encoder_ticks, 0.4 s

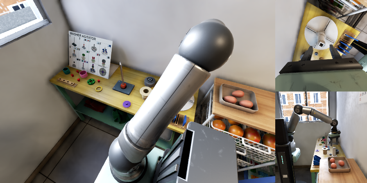R joints 125 30 30 93 -17 61 -120, -83 -523 204, 0 0 -100, -50 87 0, 58. Torso joints 426. Camera -37 80 712, 25 -58 -77, -92 -40 0
3472,2391,2391,3108,1857,2745,681,58,426

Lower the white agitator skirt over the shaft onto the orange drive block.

3462,2420,2375,3134,1842,2692,692,58,426
